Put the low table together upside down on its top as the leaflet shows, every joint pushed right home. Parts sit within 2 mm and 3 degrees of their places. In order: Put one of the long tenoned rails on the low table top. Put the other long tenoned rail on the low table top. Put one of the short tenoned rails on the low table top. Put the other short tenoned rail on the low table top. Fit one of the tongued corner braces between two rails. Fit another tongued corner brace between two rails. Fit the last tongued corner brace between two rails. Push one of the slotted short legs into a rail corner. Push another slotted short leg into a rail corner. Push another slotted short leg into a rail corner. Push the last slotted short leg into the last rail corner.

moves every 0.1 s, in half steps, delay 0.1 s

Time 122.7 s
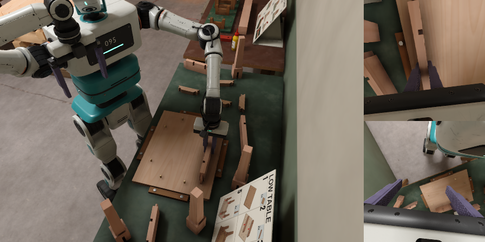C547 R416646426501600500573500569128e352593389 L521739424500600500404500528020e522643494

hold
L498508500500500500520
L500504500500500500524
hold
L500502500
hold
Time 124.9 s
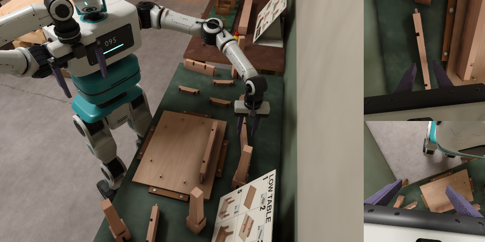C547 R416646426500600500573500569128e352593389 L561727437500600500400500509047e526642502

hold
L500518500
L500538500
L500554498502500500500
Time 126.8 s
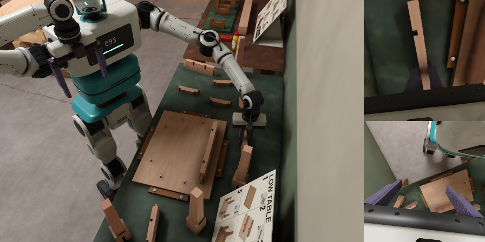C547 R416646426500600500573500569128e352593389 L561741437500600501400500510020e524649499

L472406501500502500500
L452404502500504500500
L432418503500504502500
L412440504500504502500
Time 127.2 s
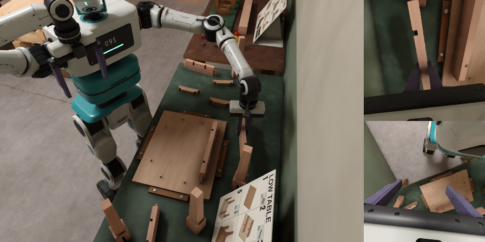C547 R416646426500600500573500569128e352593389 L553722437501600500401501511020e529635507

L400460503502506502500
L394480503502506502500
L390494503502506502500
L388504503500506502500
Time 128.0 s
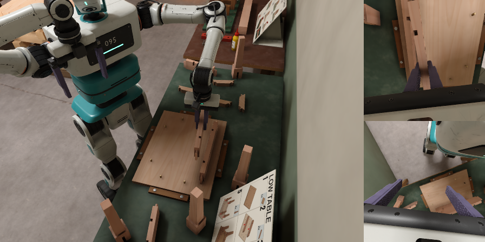C547 R416646426500600500573500569128e352593389 L507717439501600501402500520020e528627506

L392514503500506500500
L392518503500506502500
L394524503500506502500
L398536503500506502500
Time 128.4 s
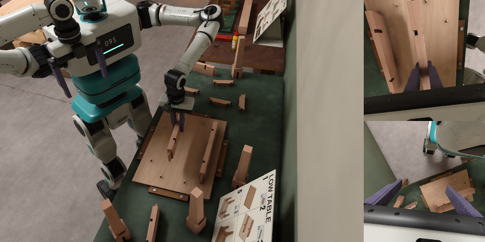C547 R416646426500600500573500569128e352593389 L480721440501600500403501525020e523629496

L410544502500506502500
L438546501
L468542502500502500500
L490526502
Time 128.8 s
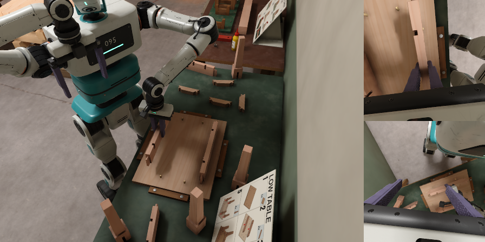C547 R416646426500600500573500569128e352593389 L466731440501600501404500528020e517635486

L498508500
hold
hold
L502504500
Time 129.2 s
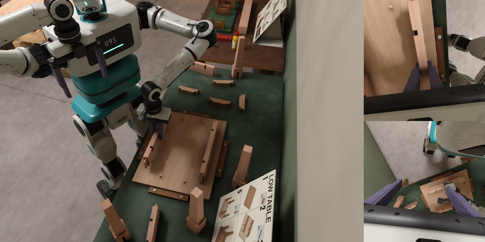C547 R416646426500600500573500569128e352593389 L466733440500600501404500528020e517636486

L502510498500498502500
L500514498
L500514500500500500500
L500514500
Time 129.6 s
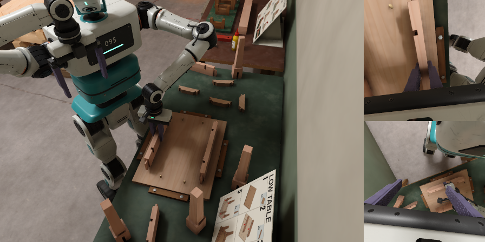C547 R416646426500600500573500569128e352593389 L466735440500600501404500527020e517638486

L500516500
L500518500
L500518500e496508496
L500512500e496502496
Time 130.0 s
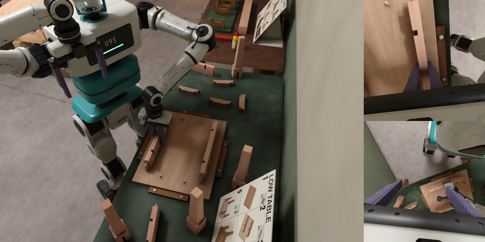C547 R416645426500600500573500569128e352592389 L466739440500600501404500528020e516639485

Le498504498
hold
hold
R509512484500504500460 L500506500500500500520
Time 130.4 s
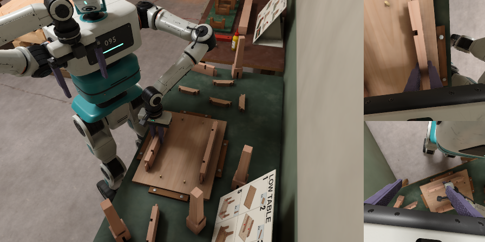C547 R416646426501600500573500569128e352592389 L466739440500600501404500528020e516639485

R520528469498508500460 L500502498500500500524
R530544449496514500460
R539556434496520500500 L500498500
R543564428494522500460e519522485 L500480504
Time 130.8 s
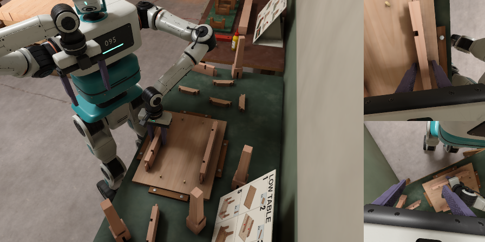C547 R422655416500600498579501561088e355597385 L466739440500600500404500528044e516639485

R544566426494522500460e521518487 L500456504
R544564426492522498460 L501430514
R544564426492522498481 L503410526
R544566426494522498500 L508406540e522436543
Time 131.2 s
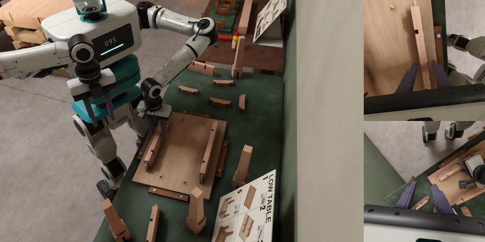C547 R431669399499600494588504547046e360602382 L466724443500600500404500528044e519631489

R546566426494522498500 L518410547e523440553
R546566426492522498500 L534412540e525448563
R546564426492522498500 L549414528e523456567
R546564424492522496500 L559416517e523464571
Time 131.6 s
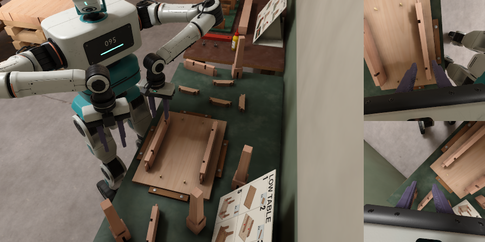C547 R441683383498600490595505531046e368607379 L473705451500600500404500528044e525619503

R546566424492522496500 L566416511e515466567
R546566426492522496500 L568418507e509470559
R546566426494522496500 L568418503e506474550
R546564426494522496500 L568420501500500500500e504478546
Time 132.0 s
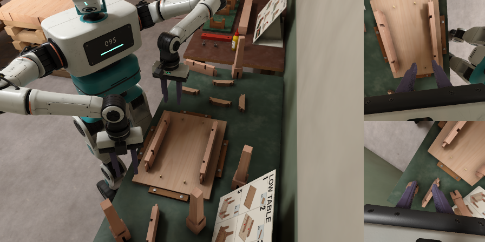C547 R450698367498599487599504515046e379614377 L488686453500600500404500528044e527612517

R544566426492522496500 L566424501
R546568426492520496500 L554440501
R545570428492520496500 L538460500
R543572432492520496500 L518480501
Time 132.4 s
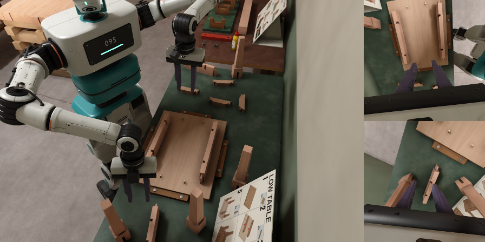C547 R459713351497598483600503499046e392624377 L499673453499600500404499528044e527609523

R539572438494518494500
R528562455494512496500
R517546475496506498500
R509524488
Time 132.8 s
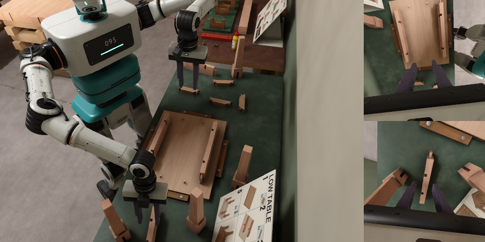C547 R465727341497598480599501489046e402635380 L500672453500600500404500528044e527609523

R502506496498502498500 L500500500
hold
hold
R502518498
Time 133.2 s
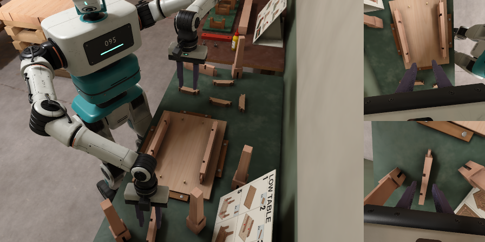C547 R465727340497598479599500488046e402635380 L500672453500600500404500528044e527609523

R502538496500500498500
R502552498
R500558498498500500482
R500554500
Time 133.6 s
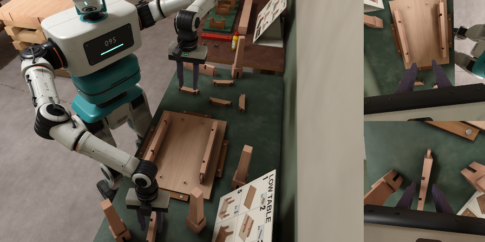C547 R466737340498598479599500488046e404642381 L500672453500600500404500528044e527609523

R500542500
R500524500500500498500
hold
hold
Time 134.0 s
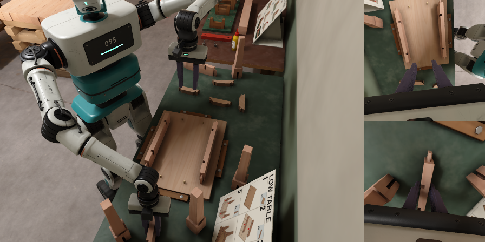C547 R466743340498598479599499488028e405646382 L500672453500600500404500528044e527609523

R500498500500500500472
hold
hold
R500500500
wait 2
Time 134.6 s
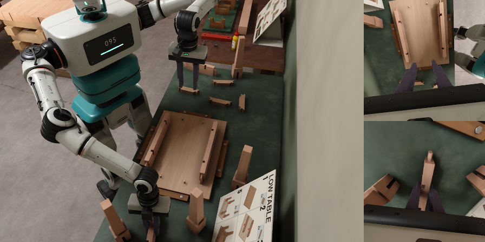C547 R466743340498598479599499488020e405646382 L500672453500600500404500528044e527609523

R504486508502508500500
R507470522502520498500
R516462543504540496500e512468503
R519464561506558496500e522470509
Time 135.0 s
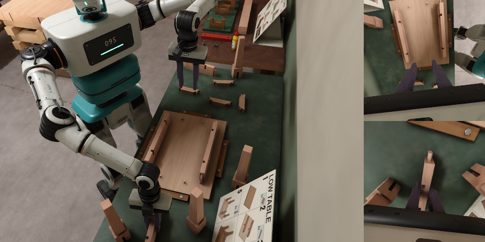C547 R467738345497598481596498472020e406642382 L500672453500600500404500528044e527609523

R525468569506566498500e525480515
R527474573506568498500e529486517
R525480573506568498500e531486518
R525480571504568500500
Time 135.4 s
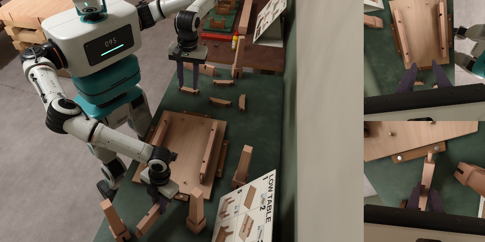C547 R473732360491599489570498428020e412638386 L500672453500600500404500528044e527609523

R525484571504568502500
R527484573502568502500
R525488573502568504500
R525490571502568506500 L500500500
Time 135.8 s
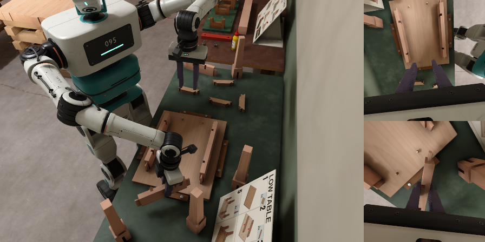C547 R479729378485599499519501402020e419637391 L500672453500600500404500528044e527609523

R525494571500568508500
R523500569498564508500
R517512553498550506500
R510518533498532504500
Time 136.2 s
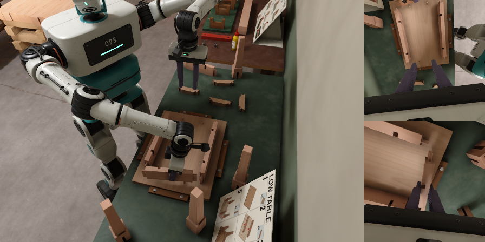C547 R484730390481598504479500402020e426640398 L500672453500600500404500528044e527609523

R505514514500514502500
hold
hold
R500498500500500500500
R500500498
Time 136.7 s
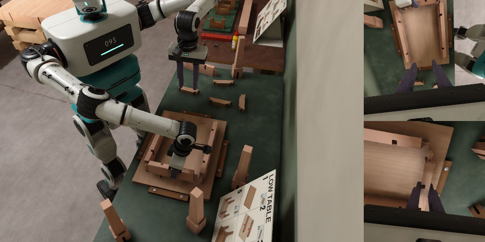C547 R484732392480598506473500404020e428641400 L500672453500600500404500528044e527609523

R500506496
R502512494500502500500
R502516496498502500500
R502516498
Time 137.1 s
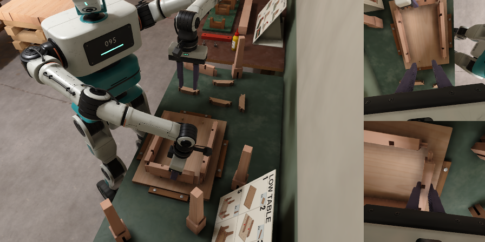C547 R485734391480598506472500404020e428643401 L500672453500600500404500528044e527609523

R500516500
R500516498
R500522500
R500522500
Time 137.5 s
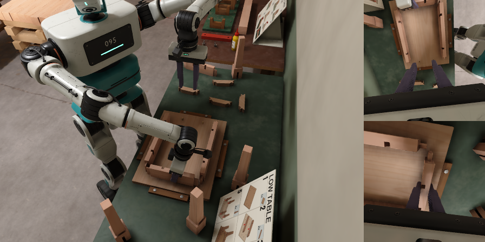C547 R485738391480598505472499404020e429646403 L500672453500600500404500528044e527609523

R500514500
hold
hold
R500508500500500500520 L503508516502494502503
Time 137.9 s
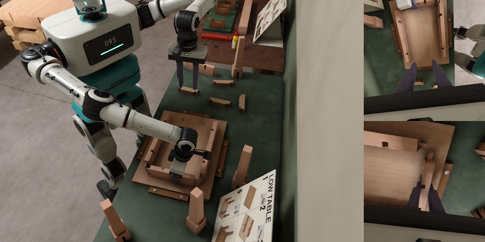C547 R485738391480598505472499404020e429647403 L500672453500600500404500528044e527609523

R500504500500500500524 L506516538502486504500
L511526567504480506500
R500500500 L514534587506474508500
R500482500 L513538597506470508500e503526594
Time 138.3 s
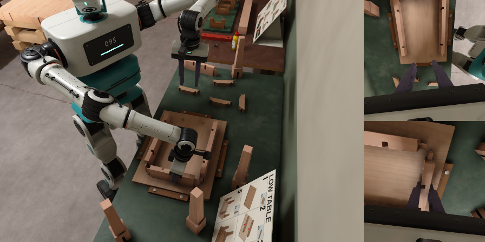C547 R485738391480598505472499404044e429647403 L503679469495600502401494510047e530614536

R500458500 L513538599508470508500
R496428496500500498500 L511536599508470508500
R494408496500500496500 L511538601510468506500
R492398492498500494500 L513538601510468506500
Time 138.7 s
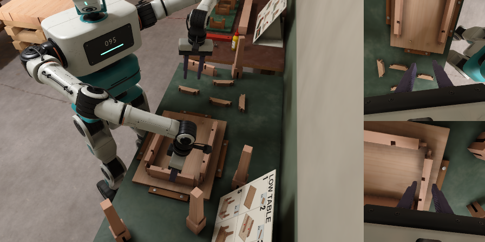C547 R484721390483598504472499404044e425636397 L505687491488599505402489486047e528622558

R488396489498500492500e459418470 L513538599510470506500
R486396489498500490500 L513536599512470507500
R485398487498500490500 L513536599512470507500
R485398487498500490500 L513538599512472507500
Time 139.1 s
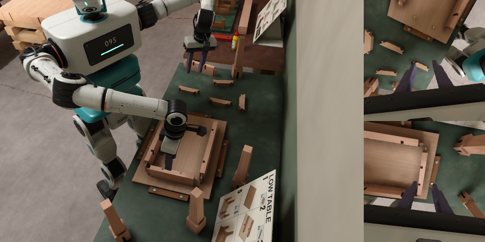C547 R481702388490599502472500404044e415619391 L508694510482598508407486465047e519634579

R485398487498500490500 L513538601512472505500
R485400487498500490500 L513538601514470505500
R487404487498500492500 L513538599514470505500
R488424489498500494500 L513538599514472505500
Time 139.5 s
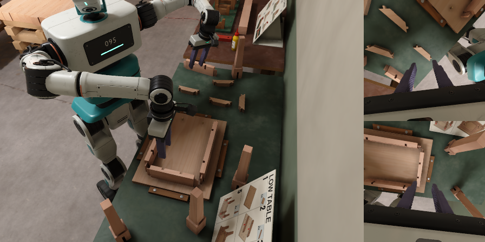C547 R478679386498600501472500404044e405607389 L511703532475596512418486444047e503643595

R492448494498500496500 L515536599514472505500
R496474496 L515536599516472503500e442484537
R500492498 L515538599516472503500e453458530
L515540597516472503500e463460520
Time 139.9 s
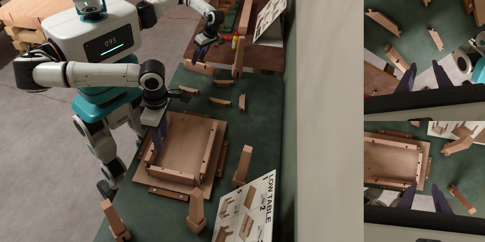C547 R477672385500600500472500404044e402604389 L514711554469594515433490426047e490641603

R500500500500500500500 L515542595516472503500e469478515
L514548593516474503500e473492511
R500502500 L512550587514476501500
L509546561510484500500
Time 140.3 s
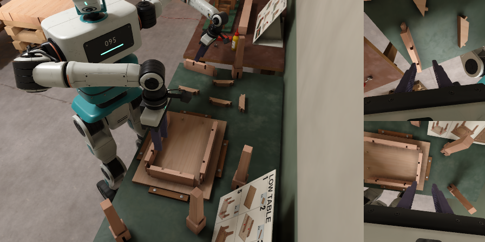C547 R477672385500600500472500404044e402604389 L517721574463591518450497414047e485638606

L504538534508492500500
L503522514504496498500
hold
hold
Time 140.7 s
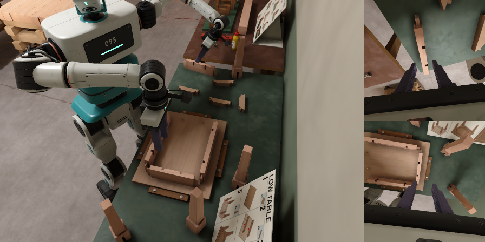C547 R477672385500600500472500404044e402604389 L517726579462591519454500411047e486638605

hold
L502518498
L502538498500502500500
L502554498e521506489
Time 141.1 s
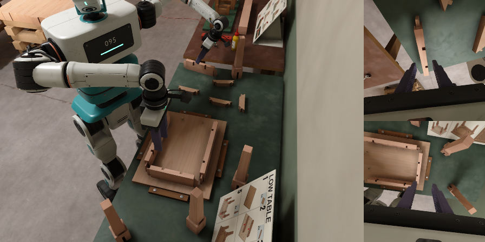C547 R477672385500600500472500404044e402604389 L518730578462590520453500412047e488638605

Re500496502 L502560500500500498481e525510489
L500554500e521508489
L500544500
L500526500
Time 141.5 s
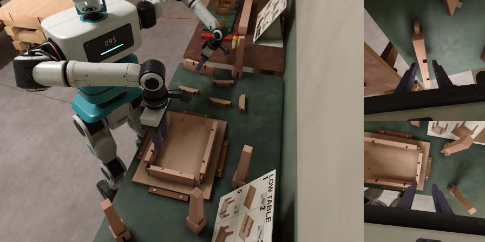C547 R477672385500600500472500404044e402604389 L518743578463591520453500412041e493639602

hold
hold
L502498500500500500472
hold
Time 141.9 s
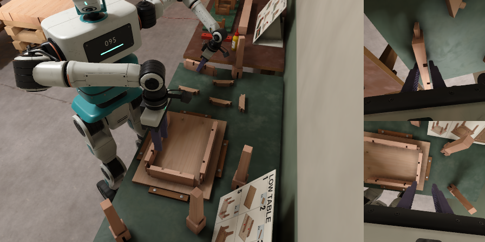C547 R477672385500600500472500404044e402604389 L518743578463591520453500412020e493639602

L500500500
hold
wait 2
L500480496
L499458488
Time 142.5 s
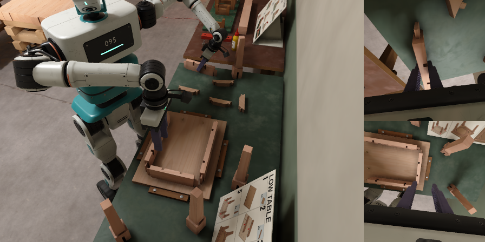C547 R477672385500600500472500404044e402604389 L518743578463591520453500412020e493639602

L494440464500498500500
L491432437e500502500
L490444415500496502500e521508489
L487462401500494502500e541506478
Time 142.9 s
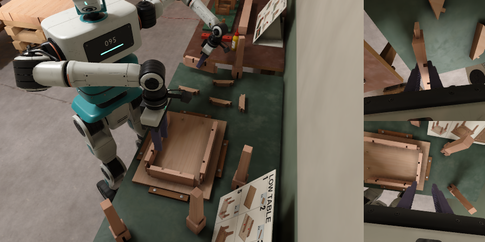C547 R477672385500600500472500404044e402604389 L517730568464591519454500411020e492639602

L487478395500494502500e554504469
L485486393500494500500
L485494393500492500500
L485498393498492500500
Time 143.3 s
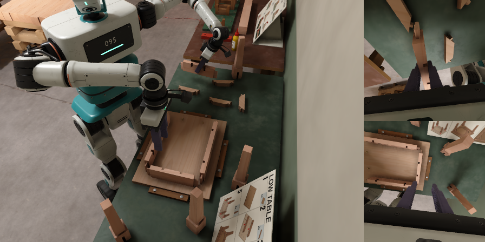C547 R477672385500600500472500404044e402604389 L513725542462591518459501409020e506639593

L487500391498494500500
L487500391498494500500
L487500391498494500500
L487500393498494500500
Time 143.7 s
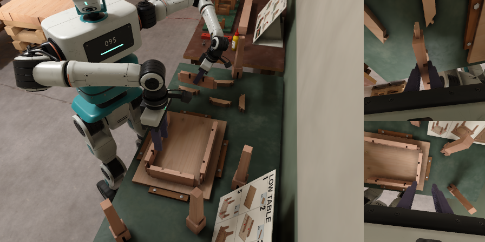C547 R477672385500600500472500404044e402604389 L510725519461591516463501407020e520639577

L487500393498494500500e552494410
L487500391498492500500
L487500391498492500500
L485504393498494500500
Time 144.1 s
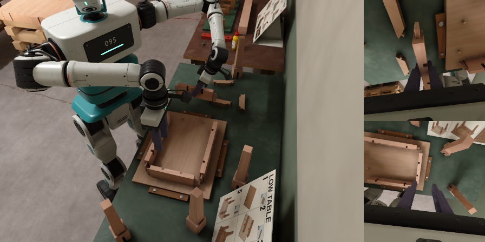C547 R477672385500600500472500404044e402604389 L507726495460591514468501405020e530639556

L487510395498494500500
L489518401500494500500
L492524426
L494526456498498500500
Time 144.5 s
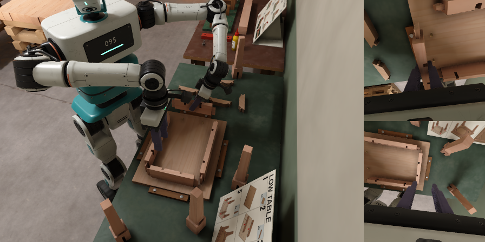C547 R477672385500600500472500404044e402604389 L504729475460590513471501404020e533641536

L499516480
hold
L500500500
hold
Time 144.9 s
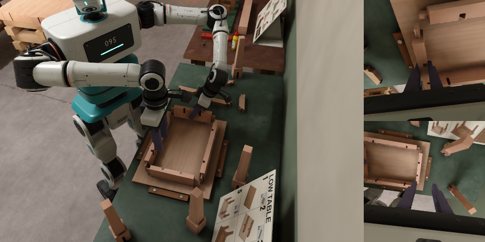C547 R477672385500600500472500404044e402604389 L503732472460591512472500404020e533643534

hold
L502506502500498500500
L502512502
L500514502
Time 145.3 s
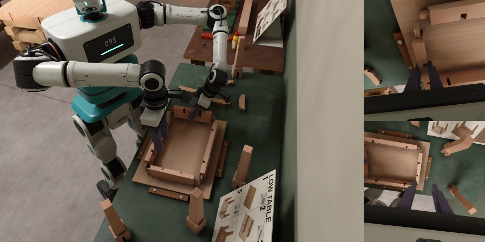C547 R477672385500600500472500404044e402604389 L504733472459591511473500404020e533643534

L500516500
L500516500
L500518500
L500520500
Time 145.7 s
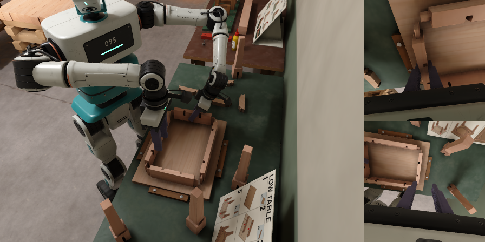C547 R477672385500600500472500404044e402604389 L503737472459591512473500404020e533645533

L500520500
L500512500
L500512500
hold
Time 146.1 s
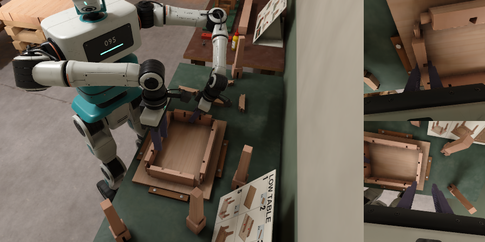C547 R477672385500600500472500404044e402604389 L503738472459591512473500404020e533646533

hold
R493500486 L500508500500500500520
R481500471 L500504500500500500524
R466500452
R455500438 L500500500
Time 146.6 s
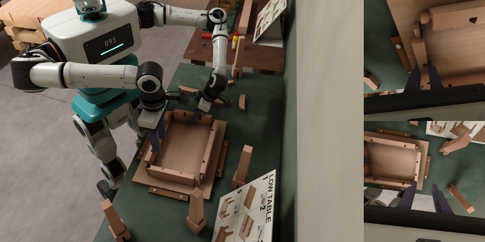C547 R473672379500600500472500404044e398604387 L503738472459591512473500404020e533646533

R449500431 L500486500
R449500433 L500462502500500500513e502478506
R460500450 L502434502e503462518
R476500467e480502495 L508418508500500498500
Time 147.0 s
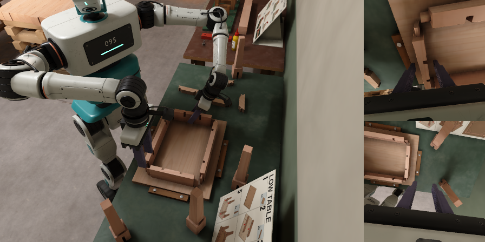C547 R462672365500600500472500404044e389606383 L504730472460591511473500404054e533641535

R489500483 L527426527498502492500
L550446544495502484500
L563478561493504480500
L571500567493504478500
